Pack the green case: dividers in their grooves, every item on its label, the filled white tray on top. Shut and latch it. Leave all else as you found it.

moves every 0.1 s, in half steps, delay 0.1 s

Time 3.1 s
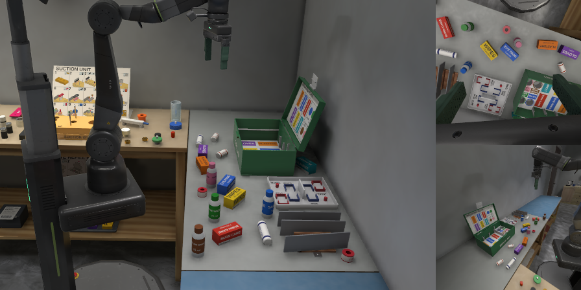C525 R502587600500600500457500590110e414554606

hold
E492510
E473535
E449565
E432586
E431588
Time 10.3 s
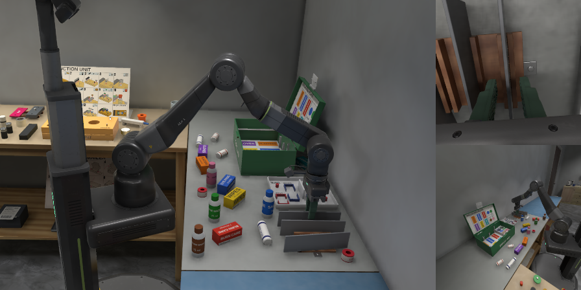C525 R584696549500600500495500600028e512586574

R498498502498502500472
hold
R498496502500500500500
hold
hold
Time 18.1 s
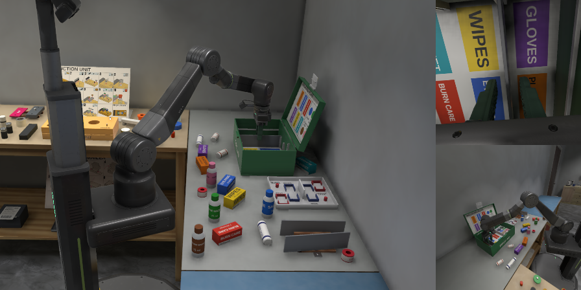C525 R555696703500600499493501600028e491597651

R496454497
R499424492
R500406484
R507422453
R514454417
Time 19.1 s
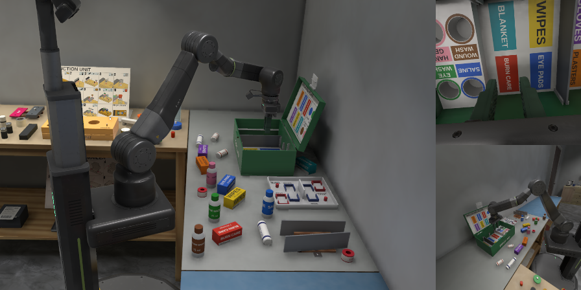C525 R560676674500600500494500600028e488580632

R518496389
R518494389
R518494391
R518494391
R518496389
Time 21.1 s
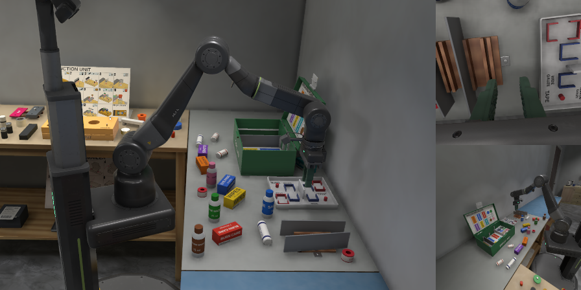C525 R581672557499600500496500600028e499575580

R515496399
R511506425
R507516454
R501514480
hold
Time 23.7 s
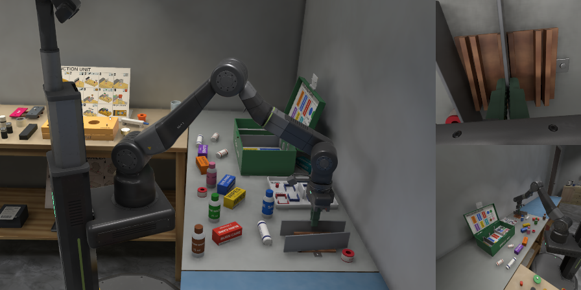C525 R585696536500600500496500600003e513588568

hold
R498468502
R498436502
R495408505
R494396513
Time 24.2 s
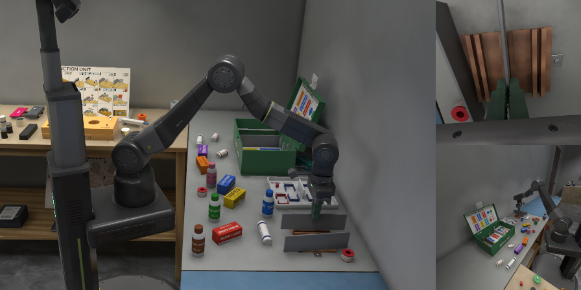C525 R585685537500600500496500600003e509583569

R489398537500502500500
R483412562500504502500
R477440588500506502500
R471466603500506500500
R468484610500506500500
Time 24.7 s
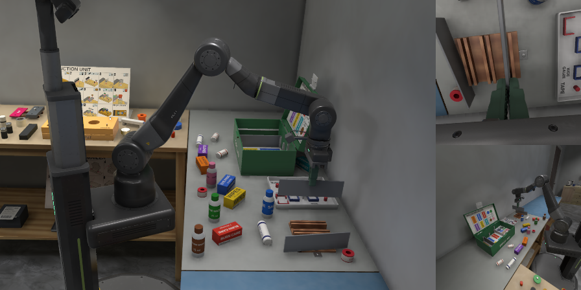C525 R580666555500600499500501600003e497573578

R468488610500508500500
R470492611500508500500
R470492611502508500500
R470490611502506500500
R468490610500506500500
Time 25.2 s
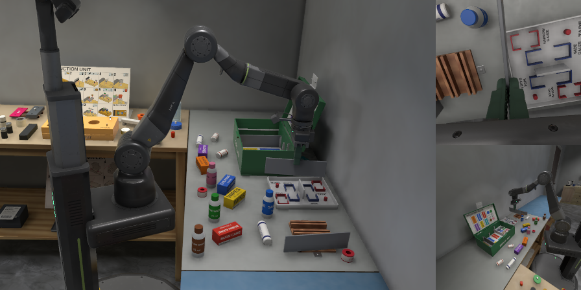C525 R573664581500600499506501600003e490568588

R468490610500508500500
R470492611502508500500
R470492611502506500500
R470492611500506500500
R472490611500506498500
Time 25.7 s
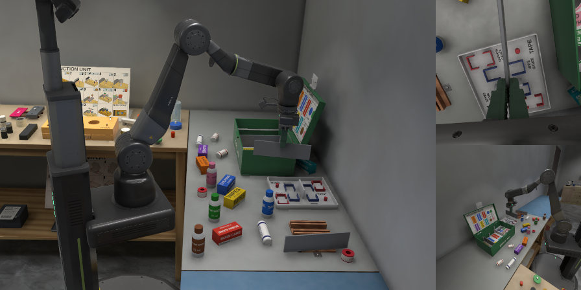C525 R566662611500600499512501599003e482566599

R474490611502508500500
R478490612502508500500
R482492611502506500500
R484492611502506500500
R486492611500508500500
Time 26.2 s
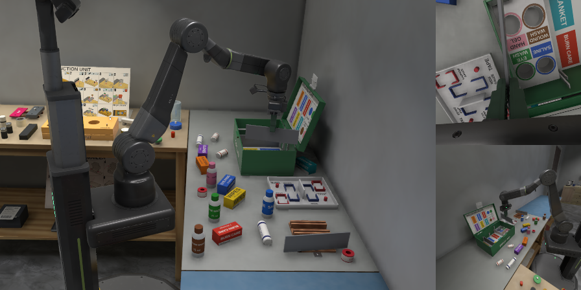C525 R560660641500600499519501598003e479566610

R489492614500508500500
R491492614502506500500
R492496612502506498500
R492508608502506498500
R493538592500506500500
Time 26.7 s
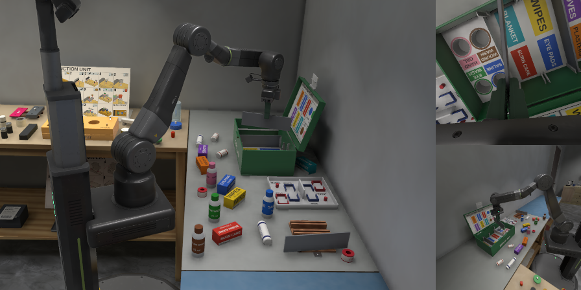C525 R557659672500600499525501597003e481572624

R494568570
R496578538502496500500
R498570512502488500500
R500548498502478500500
R501526496500472498500
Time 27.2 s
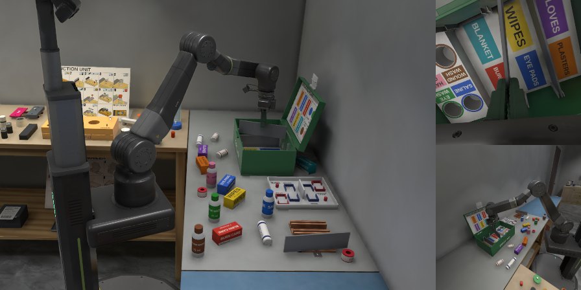C525 R556676685500600499521501598003e486581636

R499514496500470500500
R498512498500472500500
R500512498500476500500
R498508498500482500500
R496508497500490500500
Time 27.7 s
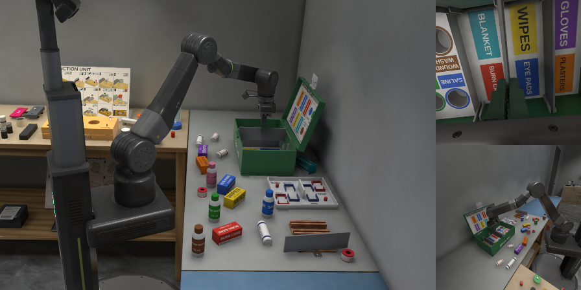C525 R557680685500600500495500600003e487583637

R496506497500496500500
hold
hold
R498516498
R499528496500500502500
R499536496
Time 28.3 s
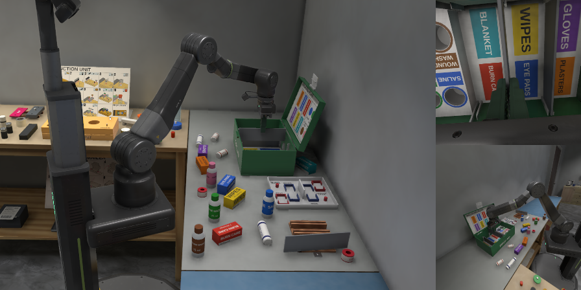C525 R557681685501600500493500600003e487583637

R497538495
R496546497
R498552498
R498548498
R496540497
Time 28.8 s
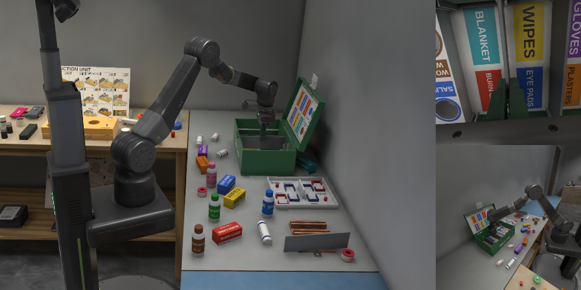C525 R557691685500600500493500600003e490587640

R496530497
R496520497
hold
hold
R498498498
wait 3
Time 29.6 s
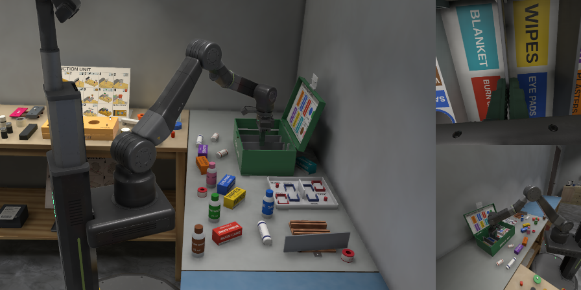C525 R557697685500600500493500600003e491589641

R498498498500500500525
hold
hold
hold
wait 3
R500480500
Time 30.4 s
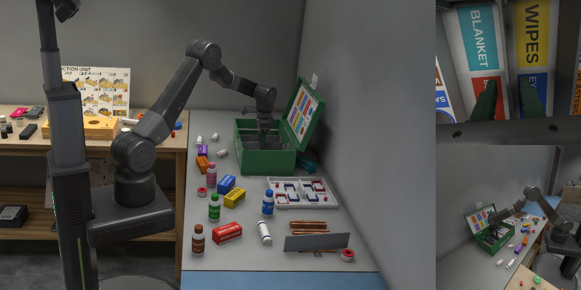C525 R557696684500600499493501600028e491589641

R498456498
R497426492
R500408484
R507422454
R514454419
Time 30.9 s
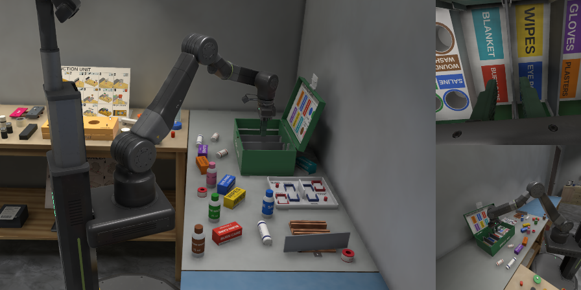C525 R557680682500600500493500600028e488583637

R519480396500498500500
R520492390
R518496389
R518496391500498500500
R518496391
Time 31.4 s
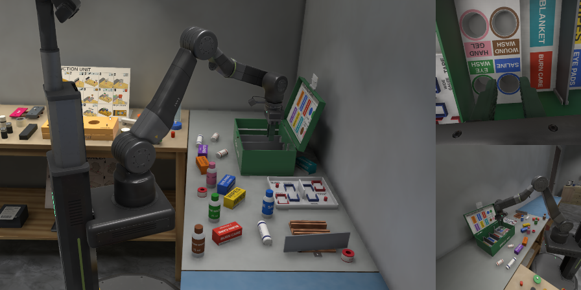C525 R562676655500600500492500600028e487575622

R518498391
R518496391498498500500
R518496389
R518496389500498500500
R518498391500498500500
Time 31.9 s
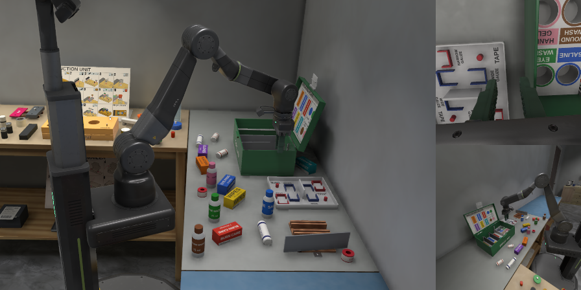C525 R567676626500600500490500600028e489571609

R518496391
R518496391498498500500
R518496391
R518498393498498500500
R518496391
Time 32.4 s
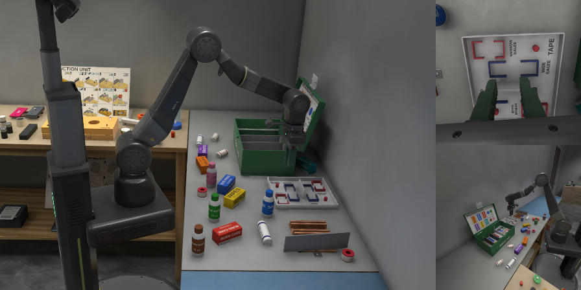C525 R573675597500600500489500599028e492570597

R518496391500498500500
R516496393500498500500
R518496393
R518496393498498500500
R518496391
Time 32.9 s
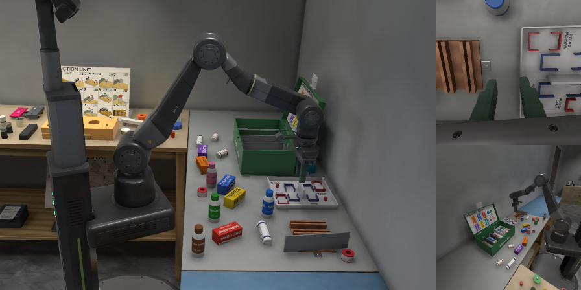C525 R579674565500600500487500599028e498574583

R518496391
R516496393500498500500
R516496393
R518496393498498498500
R517498395498498498500
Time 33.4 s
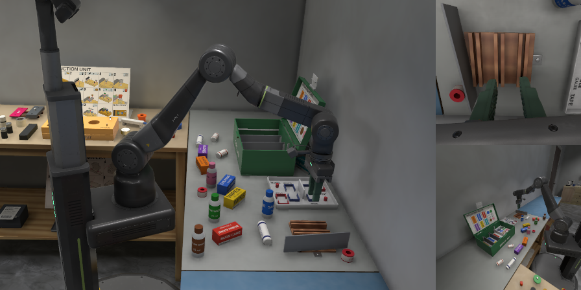C525 R583674538500600500485500599028e504579572

R515496399
R511506423
R507518454
R503516482
R499504496498498500500
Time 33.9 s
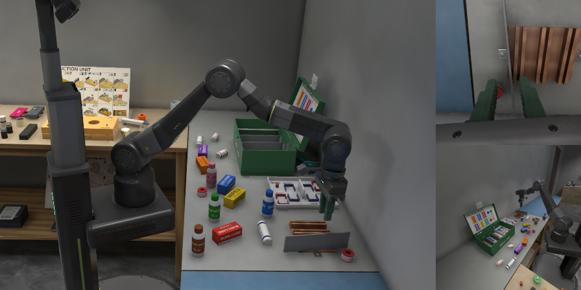C525 R587676518500600500484500599028e510587560

hold
R498498502500500500500
hold
hold
R495512503
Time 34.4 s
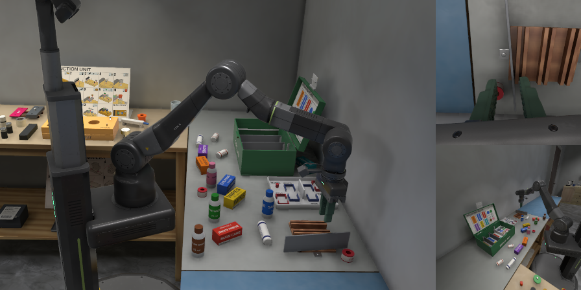C525 R587677518500600500484500599028e510587560

R495532505
R497550506
R497556506
R495552505
R495544503
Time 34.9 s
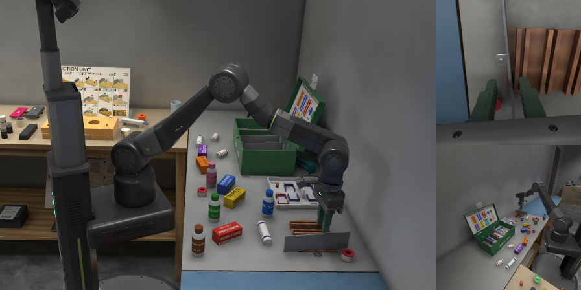C525 R587688519500600500484500599028e512590560

R498536502
R498528500
R498516500
hold
R498498502
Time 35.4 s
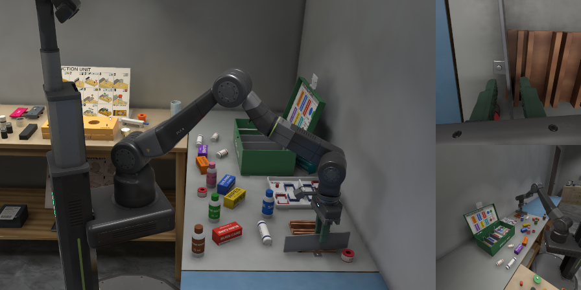C525 R587696519500600500484500599028e515593559

R498498502500500500472
hold
hold
hold
hold
hold
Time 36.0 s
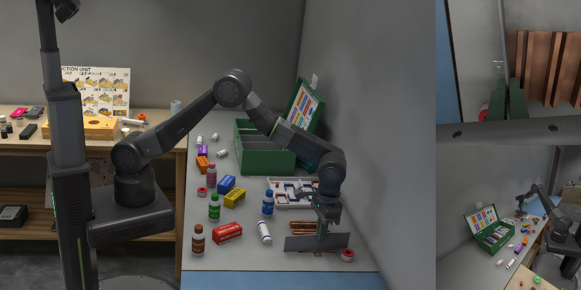C525 R587696519500600500484500599003e515593559

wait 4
R498496500
hold
hold
hold
R498470500
R498440502
R494414511
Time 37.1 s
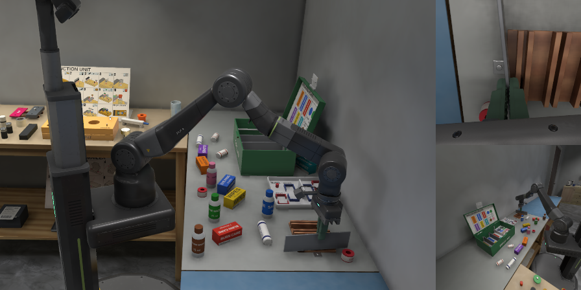C525 R587694519500600500484500599003e515592559

R490404527
R484410552500498500500
R481430576500496500500
R476456596500496500500
R473474603500496500500
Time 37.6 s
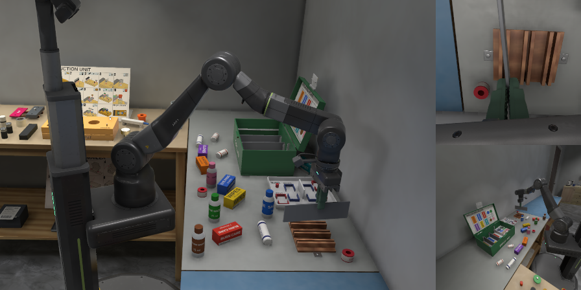C525 R584671532500600499482501598003e503579569

R472484607500494500500
R474488607500494500500
R472488607502494500500
R472488607502496500500
R472488607500496500500
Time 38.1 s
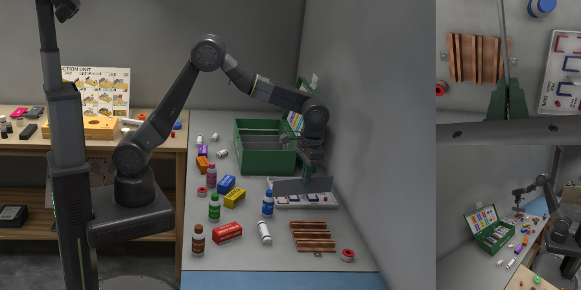C525 R578668557500600499478501597003e495572580

R472488609500494500500
R472488609502494500500
R472488607502496500500
R472488605500496500500
R472488607500494500500
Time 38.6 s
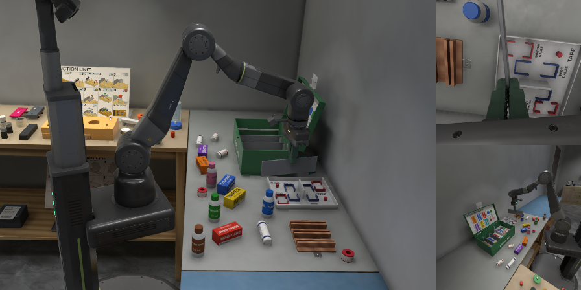C525 R571665586500600499473501596003e487567591

R472488607502494500500
R472488607502494500500
R474488607
R476490608500496500500
R478490608500494500500
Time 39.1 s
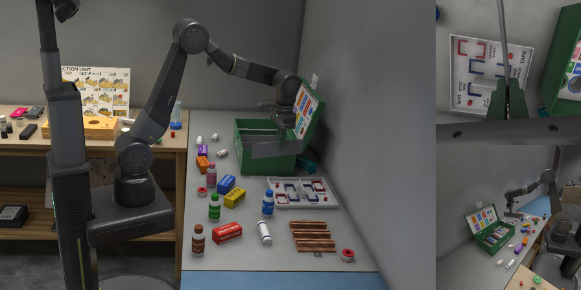C525 R563662618500600499469501595003e480565603

R480488606502494500500
R482488607502494500500
R484488607
R486488609500496500500
R490490610500494500500
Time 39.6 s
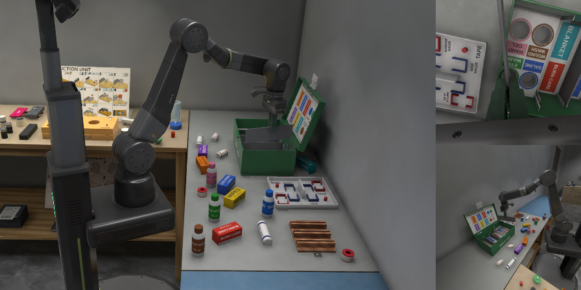C525 R559659647500600499464501593003e480568615

R492498608502494500500
R493510602502496500500
R492542582502496500500
R494572558
R497576522500506500500
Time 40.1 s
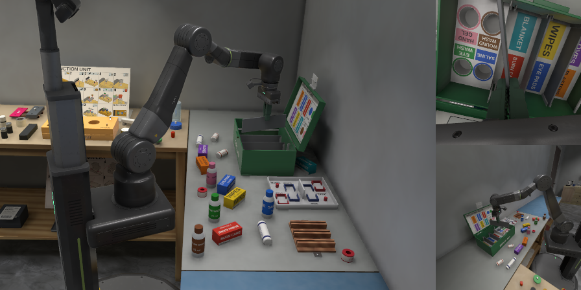C525 R557663672500600499460501592003e482574626

R499560492500516500500
R502542476502524498500
R500528472503528496500
R500518470501528496500
R500516470501528496500
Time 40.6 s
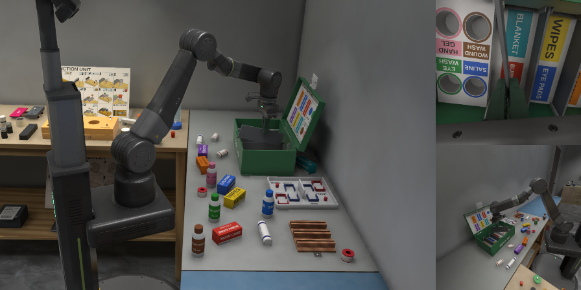C525 R557677672499600499475500597003e486578629

R500516474500524498500
R499512480500518498500
R498508486500510498500
hold
hold
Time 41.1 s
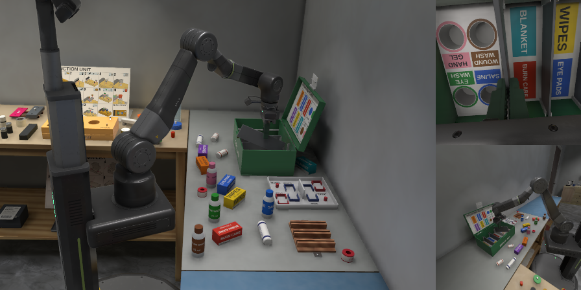C525 R558680667498600500493500600003e487577627

hold
R501488496499500490500
R503474496500500484500
R504466499501500478500
R508470497502500474500
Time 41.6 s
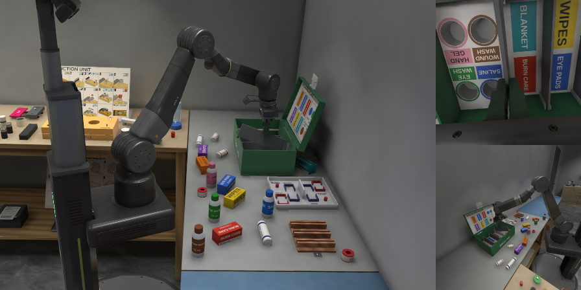C525 R558677666506600500493500600003e484575626

R510472497502500472500
R508472497502500472500
R507478497502502476500
R504484499501500482500
R502490500501500490500
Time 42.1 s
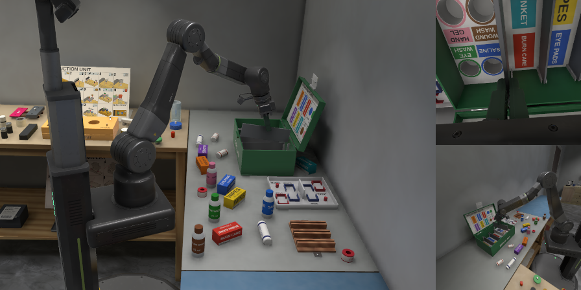C525 R561670666529596501494500600003e476569623

hold
hold
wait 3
R501500494
hold
hold
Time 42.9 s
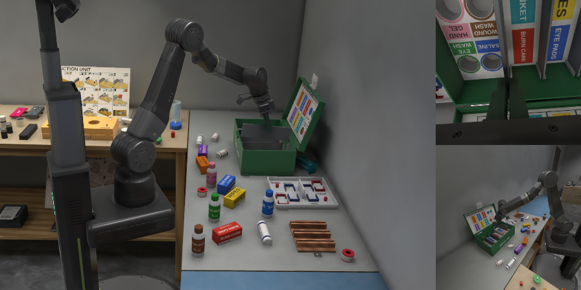C525 R561670666532595502494500600003e475569622

hold
R496504499499500494500
R494512499500500488500
R494522499502500486500
R494532497501500490500
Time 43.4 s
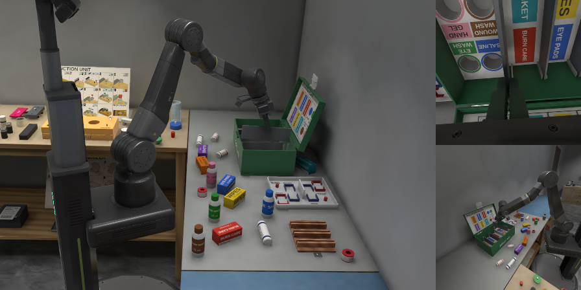C525 R561671666536593501494501600003e474568622

R496540497
R498542498
R499528496
hold
hold
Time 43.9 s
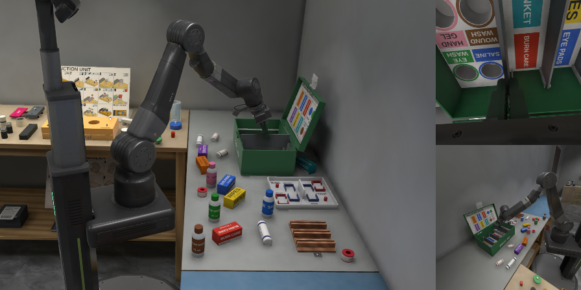C525 R561679666540592502494500600003e476570624

hold
R496514497
R496526497
R498534498
R496536497
